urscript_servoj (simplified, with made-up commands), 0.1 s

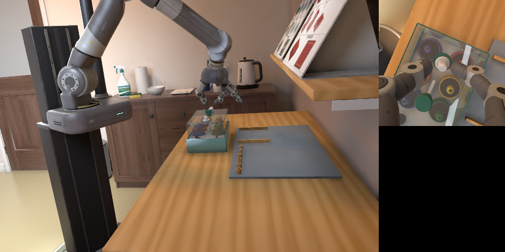R joints -35 31 13 100 5 70 -39, 338 455 173, -41 23 -88, 60 80 -7, 25, tips 0 -25 176, 30 125 157, 0 23 178, -30 125 157. Torso joints 703. Base. Camera 1184 -564 422, -67 69 -26, 73 68 -9
servoj([-0.6058, 0.5388, 0.2289, 1.7506, 0.0842, 1.2148, -0.6790])
rq_move(213)
set_thumb([0.000, -0.025, 0.176])
set_index([0.030, 0.125, 0.157])
set_middle([0.000, 0.023, 0.178])
set_ring([-0.030, 0.125, 0.157])
set_torso([0.703])
set_base([0.000, 0.000, 0.0000])

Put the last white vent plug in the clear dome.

servoj([-0.6011, 0.5416, 0.2308, 1.7537, 0.0913, 1.2111, -0.6863])
rq_move(212)
set_thumb([0.000, -0.026, 0.176])
set_index([0.030, 0.125, 0.156])
set_base([0.000, 0.000, -0.0001])
